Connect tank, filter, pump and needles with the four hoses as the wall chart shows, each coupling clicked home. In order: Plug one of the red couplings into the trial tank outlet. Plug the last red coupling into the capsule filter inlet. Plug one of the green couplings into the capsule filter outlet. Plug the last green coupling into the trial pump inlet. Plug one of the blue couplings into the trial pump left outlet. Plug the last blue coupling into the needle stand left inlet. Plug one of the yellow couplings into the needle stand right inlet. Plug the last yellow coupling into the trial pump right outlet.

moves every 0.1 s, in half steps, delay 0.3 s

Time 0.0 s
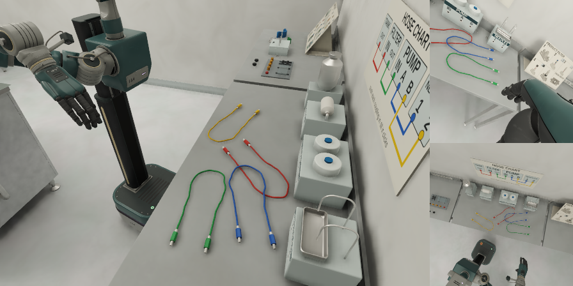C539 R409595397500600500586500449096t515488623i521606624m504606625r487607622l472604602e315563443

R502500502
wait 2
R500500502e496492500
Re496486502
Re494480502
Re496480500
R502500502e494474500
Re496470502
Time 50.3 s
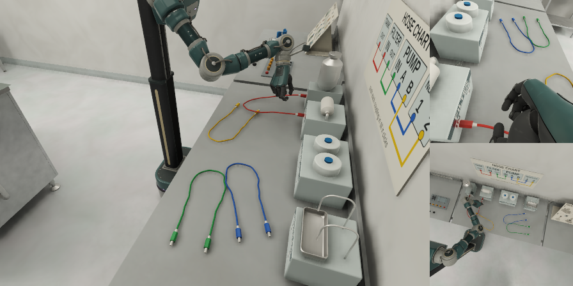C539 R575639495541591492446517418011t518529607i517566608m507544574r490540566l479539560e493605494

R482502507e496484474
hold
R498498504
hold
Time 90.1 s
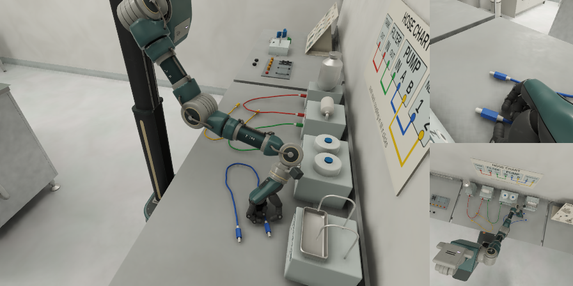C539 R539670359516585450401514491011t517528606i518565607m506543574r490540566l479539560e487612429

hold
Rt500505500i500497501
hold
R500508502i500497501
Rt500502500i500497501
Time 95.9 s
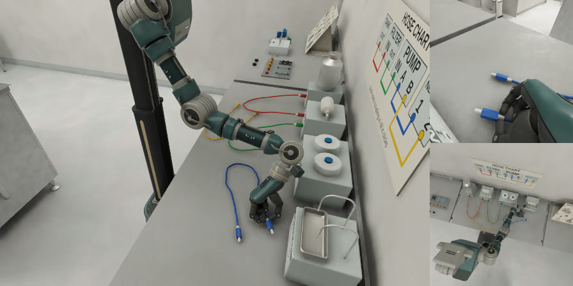C539 R539665360520583449402515486002t517534607i518557608m507545562r490541556l478542551e485614430

R505484546486466499500t502511494i502491495m500500501e443532518
R506486554488464501500t501510494i501492495e443528516
R506490558488464501500i502492495e443524516
R508492560488464499500
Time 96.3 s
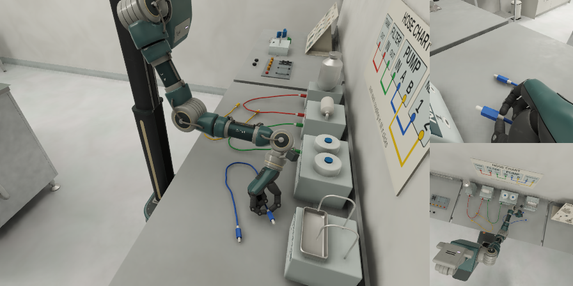C539 R541661368532579447408514464002t518534607i519557608m507545562r490543555l478542550e475620435

R508496564488464499500i501493497
R508498566488462499500
R508498566488462497500
R509500568488464497500
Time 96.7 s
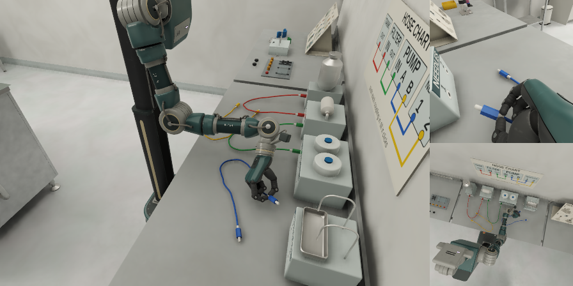C539 R543660378544575450418511444000t518537605i519555607m507545563r490543555l478542550e463625438

R511502569488464495500e450508503
R513506571490464495500e452504499
R513506569490462497500e458502497
R515508567490464497500e466500498
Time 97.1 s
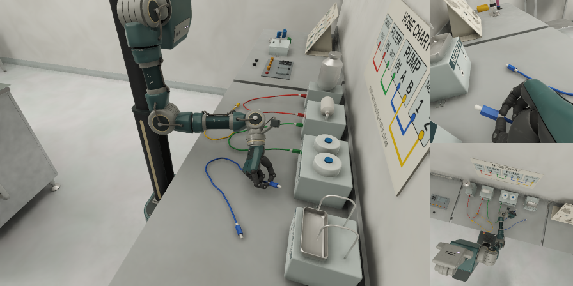C539 R546660394559569459439506421000t518537606i519554607m507545563r490543555l478542550e452628441

R518512561492466499500e474500496
R519514551494470498500e485500493
R523514541494476498500e493498492
R522512527496482500500
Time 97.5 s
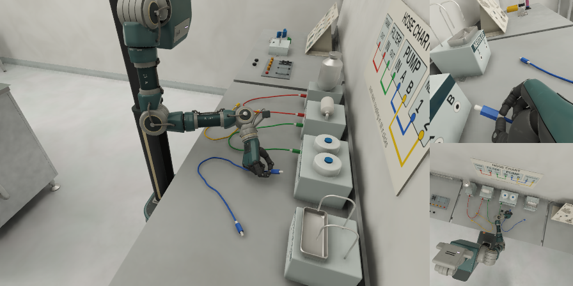C539 R549662406568566469457502410000t518537606i519554607m507545563r490543555l478542550e445628441

R523510514
R518508507500496500500
hold
hold
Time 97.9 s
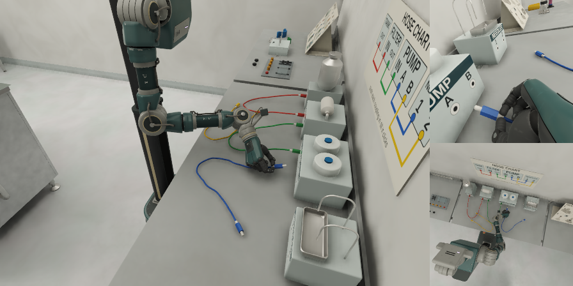C539 R554665412572566477470500405000t518537606i519554607m507545563r490543555l478542550e445628440

hold
R498500500
R502500500
R510500497
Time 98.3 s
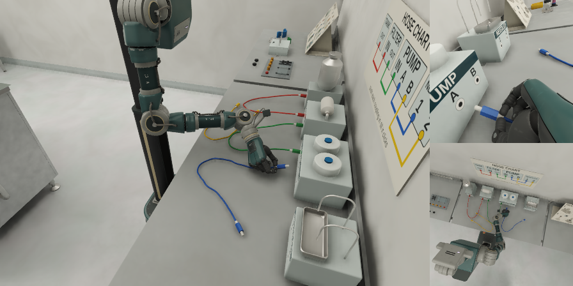C539 R555665413572566477470500405000t518537606i519554607m507545563r490543555l478542550e446628440

R518500497
R522500497
R522500497
R520500497
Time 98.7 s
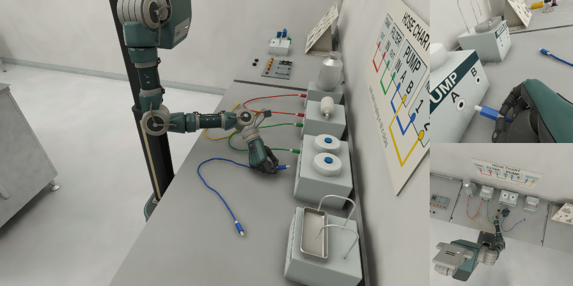C539 R558666412572566477470500405000t518537606i519554607m507545563r490543555l478542550e448627440

R516498497
R512498497
R512498497
R510500499
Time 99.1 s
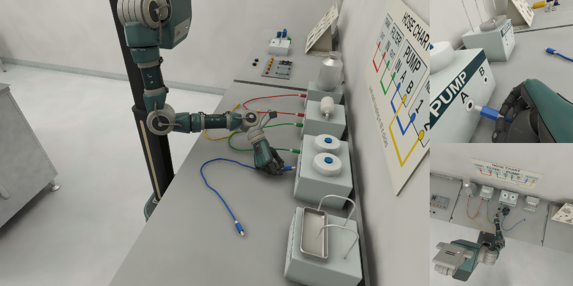C539 R561666411572566477470500405000t518537606i519554607m507545563r490543555l478542550e452627440

R506494500502500506500
R500486502507502520500e519494487
R498478504510502531500e534488470
R500472504513500539500t501510495i502491495l500500501e546484471
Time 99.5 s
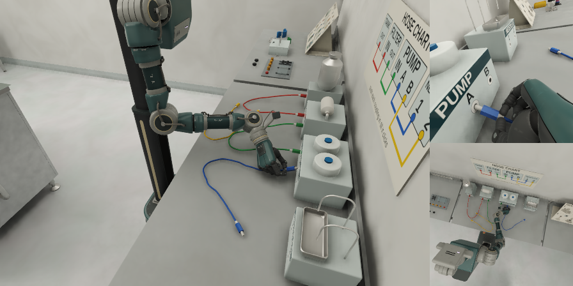C539 R563666410571567477470500405000t518537606i519554607m507545563r490543555l478542550e455627440

R502472502513500541500t501512494i502490494e551486483
R504474504513500539500t502513493i502488493e555484486
R506480506510500529500t502515491i502486491e545484485
Rt502517489i502484489
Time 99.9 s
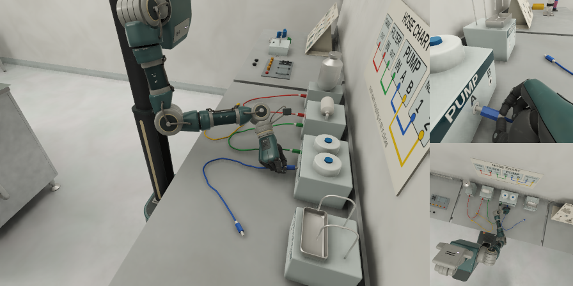C539 R562662410552584483469500405000t518537606i520555607m507545563r490543556l478542551e462625436

Rt503518489i503483489
hold
R502496502
R504496502504500500500
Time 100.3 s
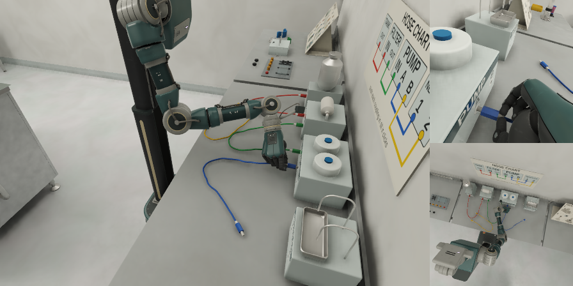C539 R562660410540590486468500405000t517538606i519555607m507545563r490543556l478542551e468623434

R510494501508500497500
R516494501512498495500
R518494499514498493500
R518494499514500493500
R522492499514500493500
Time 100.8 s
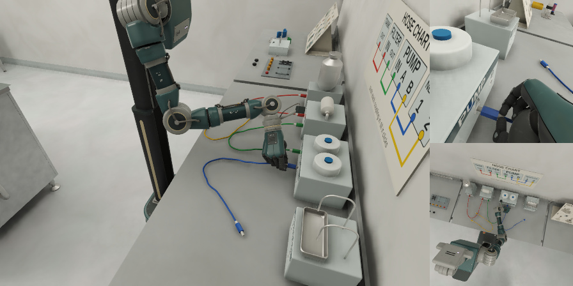C539 R563660410541591490468503405000t517538606i519555608m507545563r490543556l478542551e468622434

R524494498512498495500
R526494496510498495500
hold
Rt503518488i504482488
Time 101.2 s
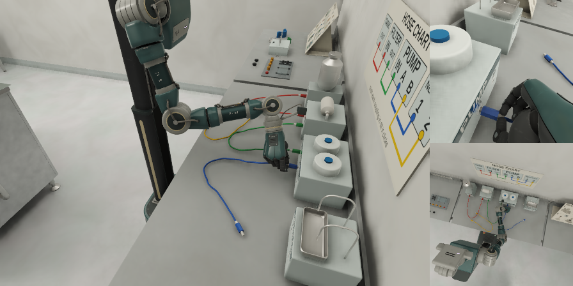C539 R563660410543590498468514406000t517538606i519555608m507545563r490543556l478542551e468622434

R518490499500498496500
hold
hold
R512494501
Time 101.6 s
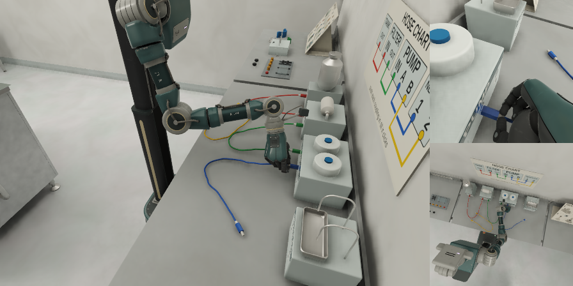C539 R564660410544590502468517407000t517538606i519555608m507545563r490543556l478542551e469622434

R506496502
R502496502
R498498502
R498500502
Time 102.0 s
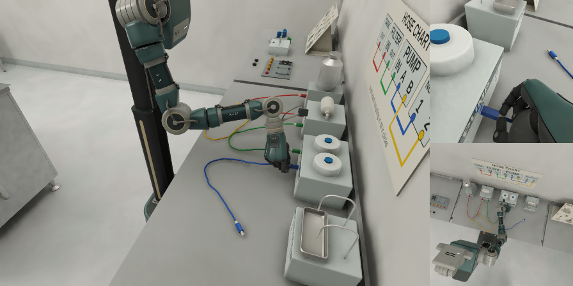C539 R564660410545589502469518407000t517538606i519555608m507545563r490543556l478542551e468623434

R496500502500500500500
hold
hold
Rt502514491i503486491l501500500
Rt502512493i502488493m500500499l500500499
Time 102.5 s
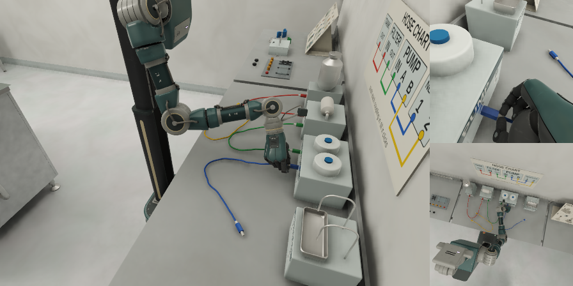C539 R564661410545589502469518406000t517538606i519555608m507545563r490543556l478542551e467623434

Rt501507496i501493496m500499502r500499502l501499501
Rt500498499i499503499m500499506r500499504l501498505
Rt500491500i498510499m500497509r500498509l501496506
Rt500490501i499511500m500499506r500499505l501498506
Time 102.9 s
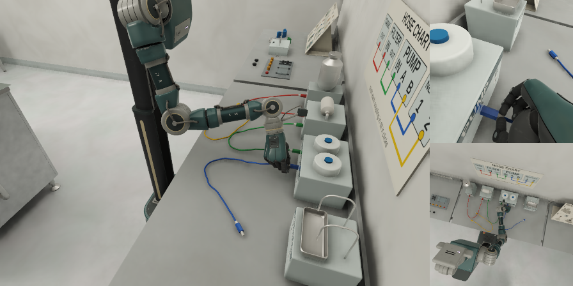C539 R564661410545589502469518407000t518538606i520555608m507545563r490543556l478542551e467623434

Rt500491501
Rt500497500m499501504r500500502l500501503
Rl500500502
Rr500500502
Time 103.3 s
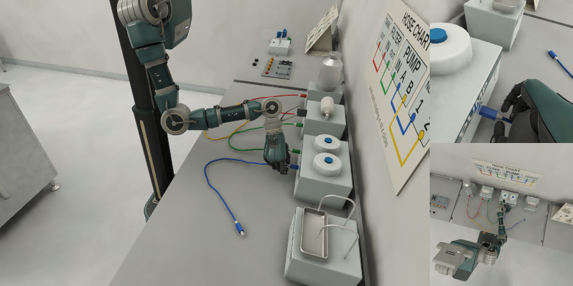C539 R563661410545589502469518407012t517528607i518566608m507543571r490541563l479539558e466623434

Rm500500501
Ri500499500r500499501
hold
R496494502r500499501
R488476503
R476458502500500498500e483500485
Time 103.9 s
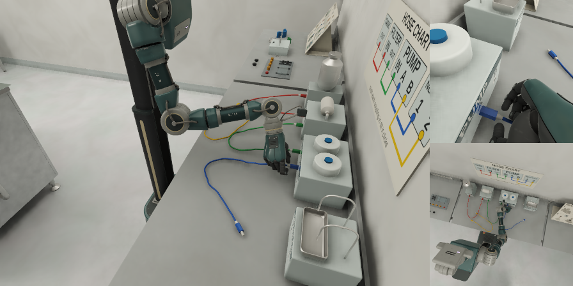C539 R564661410545589502469518407011t518528606i518566608m506543574r490540565l478539560e467623434

R460440495497504492500e465502482
R441432484493510488500e453504481
R428436469491522489500e449504487
R419448455491532493500e453504489
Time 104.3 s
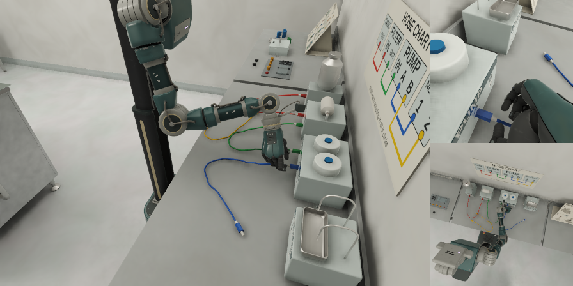C539 R558651409548588500468518407011t518528606i518565608m506543574r490540566l478539560e463623432

R416466446492538495500e459502493
R416480438492542499500e463502492
R417494431492546501500e470500496
R421506429490546501500e474500496
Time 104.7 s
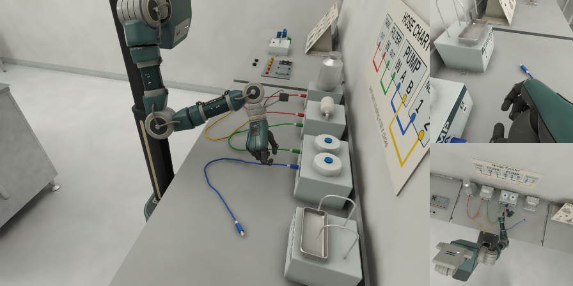C539 R544642401552585486452515414011t518528606i518565608m506543574r490540566l478539560e452624429

R427520427490546503500e480500497
R431530427490546505500e488500497
R439542426492544507500e500500502
R447554429495542508500e517506519
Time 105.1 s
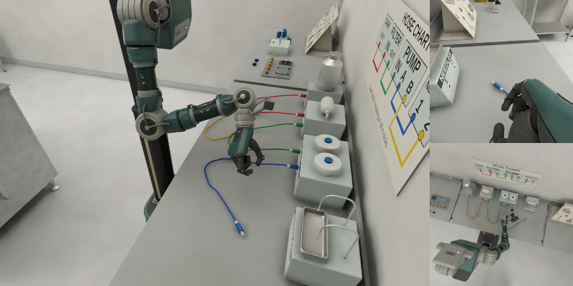C539 R527643385544583466427511432011t518528606i518565608m506543574r490540566l478539560e446624429

R462560440499534510500e533506520
R477562455501526512500e538500505
R490552469501514510500
R499538480502506506500
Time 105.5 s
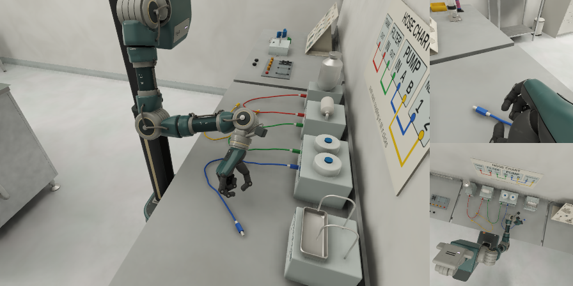C539 R516654369527584453411504456011t518528606i518565608m506543574r490540566l478539560e449625431

R499520492
hold
hold
hold
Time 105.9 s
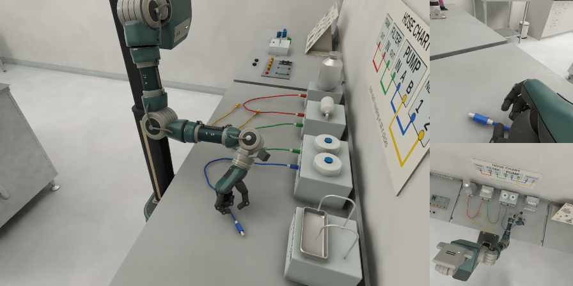C539 R515662364520586452408500462011t518528606i518565608m506543574r490540566l478539560e453624430

R500510496500498500500
R501522490500496500500
R503530484498494500500
R505532482498492500500
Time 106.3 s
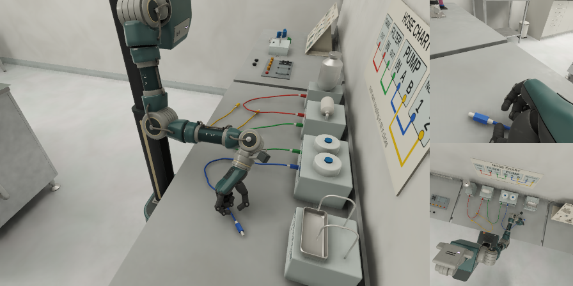C539 R515664363520586453408500461011t518528606i518565608m506543574r490540566l478539560e453624430

R503528484
R503522490
R502516496
R500512500
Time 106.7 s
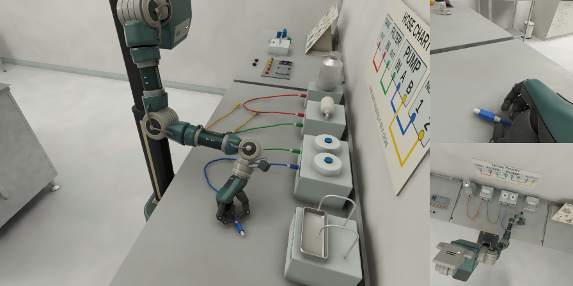C539 R516670360522586453409500458011t518528606i518565608m506543574r490540566l478539560e454624429

hold
hold
R500508502502500500500t500504501i500496501
hold
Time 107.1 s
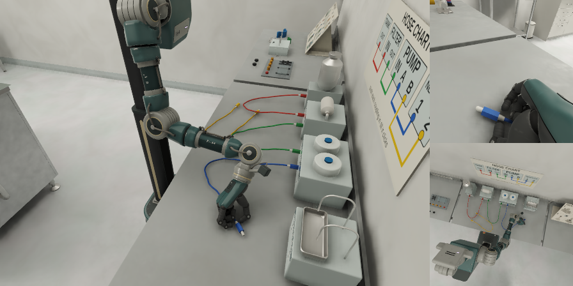C539 R516671359522585453409500458011t518528606i518565607m506543574r490540566l478539560e455624429

Ri500496501
R498508502t499503500i500496500
Ri500496500
Rt499502500i500496501
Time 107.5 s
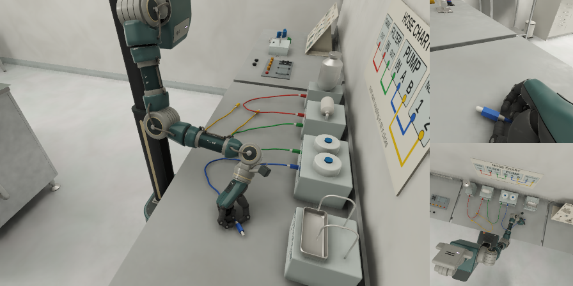C539 R516671359522585453409500458006t519531606i518562607m506543574r490540566l478539560e455624429

Rt499503500i500496501
Ri500496501
Rt499501500i500499500
Rt500506497i501495497m500500498r500501498l501500498
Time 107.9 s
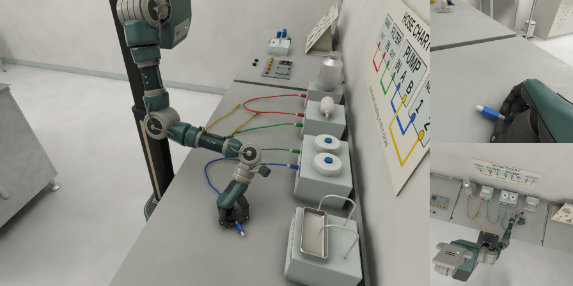C539 R516671359522585453409500458002t518534606i519558607m506543574r490540566l478539560e455624429

Rt500511495i502490495m500500497r500500497
Rt500512494i502489494m500500497l501500497
Rm500500497r500500497
Rt500511495i502491496m500500497r500500497l501500497
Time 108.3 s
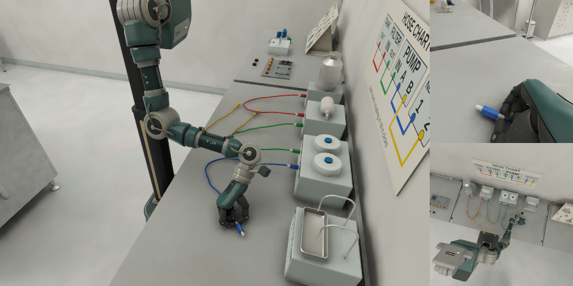C539 R516672359522586453409500458000t519536605i519555606m506543572r490541565l479539558e455624429

Rm500500497r500500497
Rm500500497r500500497l500500498
Ri498491495m500500497r500500497l500500498
hold
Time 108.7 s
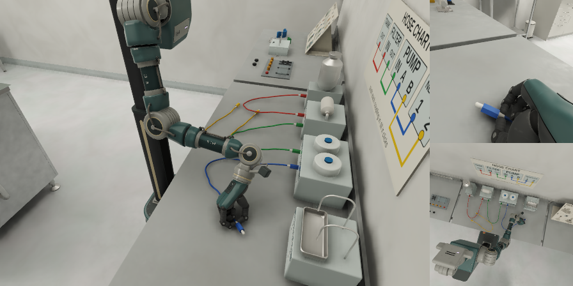C539 R516672359522586453410500457000t519537605i523554606m506543569r490540561l479539555e455624429

R498502504t501515492i498488493m500500497r500501497l500501498
R498496504t501516491i498487492
R498488504i499486491m500501498
R496476502t502516491i502485491r500501499l500501499
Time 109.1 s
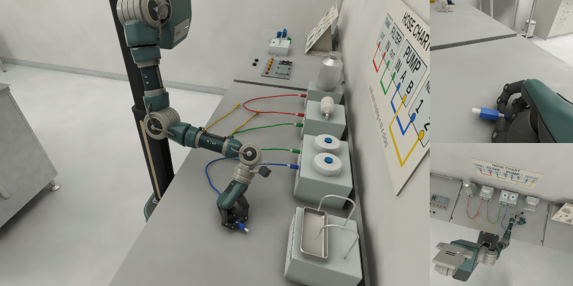C539 R516672359522586453409500457000t519538605i523554606m506543565r490540558l479539553e455624429

R498470502498498498500t502512494i502488494m500501499
R500472502494494494500t501508496i501492496m500501498r500501499l500501499
R504478500491486493500t501507497i501493497r499501499l500501499e471498490
R508482497489478493500m500501499
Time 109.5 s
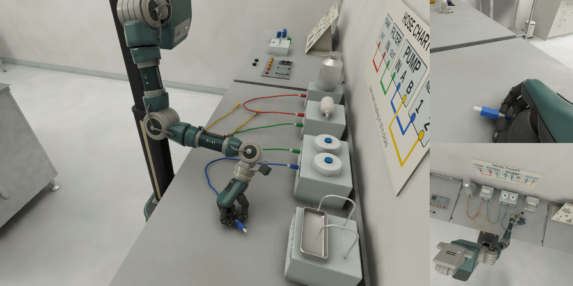C539 R516667359523585453410501457000t517538605i519554607m506544563r490542557l478541551e454624429

R512484495490472495500r499501499
R516488495492468495500
R520490495492466495500
R520492493492466495500
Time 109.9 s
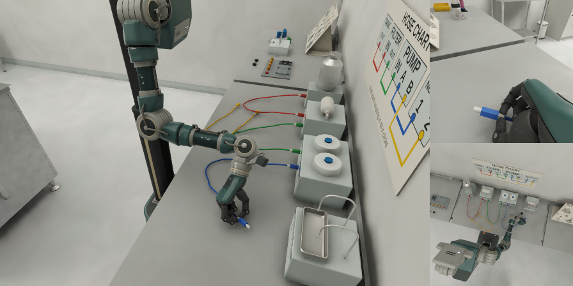C539 R518664358533581452416501445000t517537606i519554607m506545562r490542556l478542551e447624427

R520496493492466495500
R522496493492464495500
R524500492492464495500e468484470
R525500490494464494500
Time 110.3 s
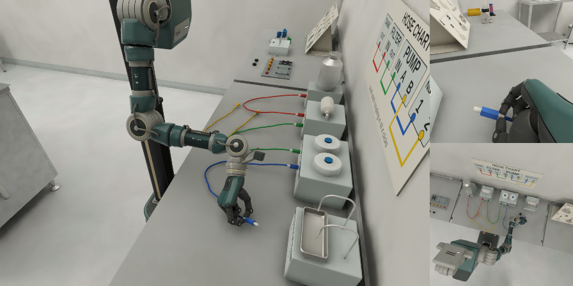C539 R523663356547577457432500427000t517537606i519554607m506545562r489543555l478542551e440622424

R525502490496466496500
R524504492498468496500i501492496m500500501
R522506493500472498500
R522506493500478498500t501509495i501491495
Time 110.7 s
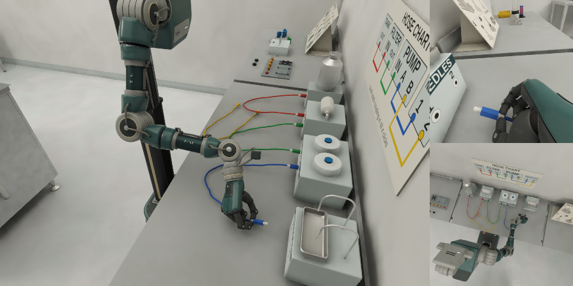C539 R529663355559574467452499412000t517537606i519554607m506545562r489543555l478542551e434619419

R522506493502484500500t501508496i501492496
R520506497502488500500
R514504497
hold
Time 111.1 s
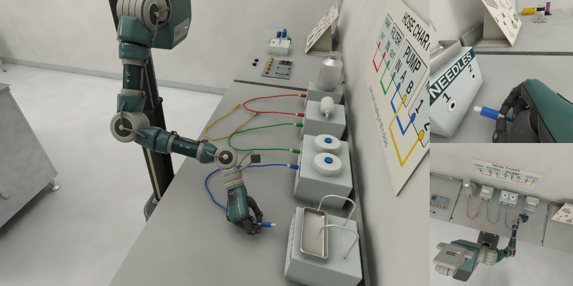C539 R534665353564574478468500405000t517537606i519554608m506545563r489543555l478542551e434617415

hold
hold
hold
R504500500500500496500
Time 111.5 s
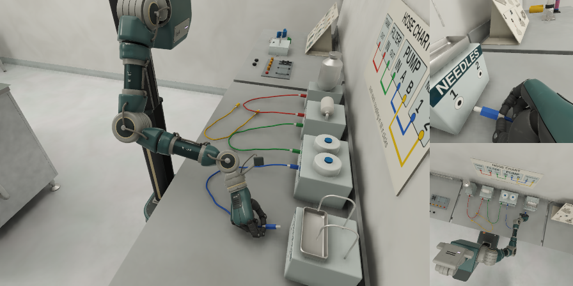C539 R536666353565574480470500405000t517537606i519554608m506545563r489543555l478542551e435616414

R512502497497500490500
R518502497497500488500e514504503
R522500497497500488500e518504503
R520498495497500490500e520502501
R518498495
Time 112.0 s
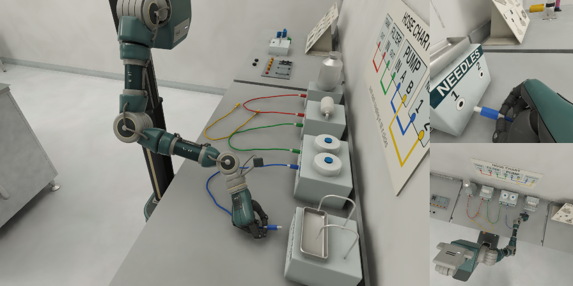C539 R539666352569569479470501405000t517537606i519554608m506545563r489543555l478542551e436617415

R514498497
R512498499
R510498499
R508496499500502502500
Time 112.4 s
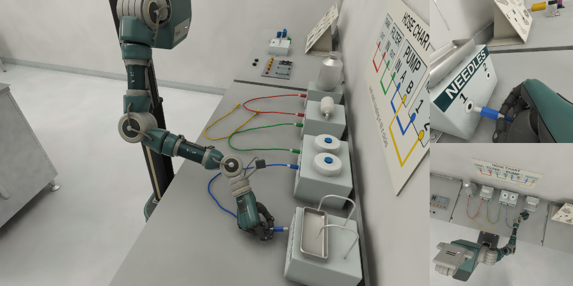C539 R543666350571567478470501405000t517537606i519554608m506545563r489543555l478542551e440617415

R504490502505504512500
R500484506510506525500
R499476508512506535500t502510495i502491495
R503472510513506539500t502511494i502490494
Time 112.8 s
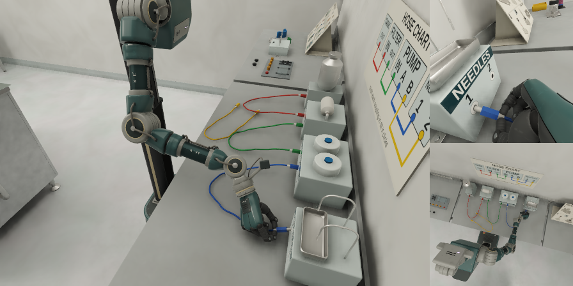C539 R544666350569569478469501405000t517537606i519554608m506545563r489543555l478542551e443617415

R505472508513508539500t502513493i502488493
R507474508510506533500t502515491i502486491e549482479
R506482506507504520500t502516490i501485490
Rt503518489i503483489
